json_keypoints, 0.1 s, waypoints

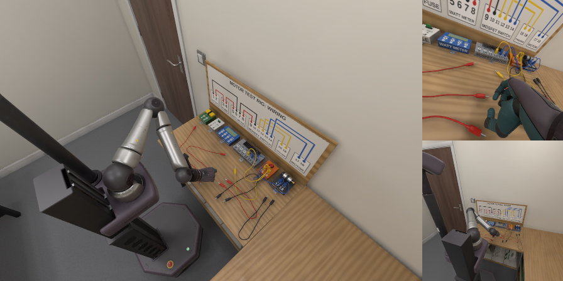R 409 -81 873, 9 21 -97, 93 -37 0, 10, tips 17 30 106, 18 65 108, 6 43 74, -10 40 66, -22 39 59. Base. Camera 174 -523 1862, 33 50 -80, 78 -62 -7
{"arm": {"points": [398.5, -106.1, 989.8, 395.3, -75.0, 873.0, 422.7, -86.0, 873.0], "thumb": [17.4, 29.6, 106.4], "index": [17.6, 64.9, 107.7], "middle": [6.4, 43.4, 73.9], "ring": [-10.0, 40.2, 65.7], "little": [-21.6, 39.2, 59.4]}, "base": [0.0, 0.0, 0.000]}

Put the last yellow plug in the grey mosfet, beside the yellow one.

{"arm": {"points": [480.8, -182.3, 983.8, 487.7, -134.3, 872.9, 515.2, -147.6, 873.1], "thumb": [17.0, 28.7, 106.2], "index": [17.1, 64.7, 107.4], "middle": [6.3, 43.5, 74.1], "ring": [-10.0, 40.3, 65.9], "little": [-21.6, 39.4, 59.1]}, "base": [-0.3, 0.2, 0.000]}
